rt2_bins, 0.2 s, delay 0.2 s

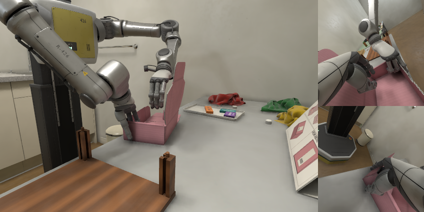R 579 -145 781, 25 6 -97, -57 81 -10, 34, tips 16 37 136, 28 114 133, 6 60 131, -13 52 120. L 623 -44 876, 10 -23 -97, -37 90 -25, 20, tips 16 -32 134, 25 -68 135, 6 -68 135, -12 -92 131. Base. Camera 980 -608 1037, -50 83 -24, 85 52 1

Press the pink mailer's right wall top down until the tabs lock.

0 128 128 128 128 128 128 174 128 128 128 128 128 128 128 128 128 128 128 128 133 107 120 128 128 127 232 128 127 128 128 130 128 128 131 128 128 131 128 128 128 128
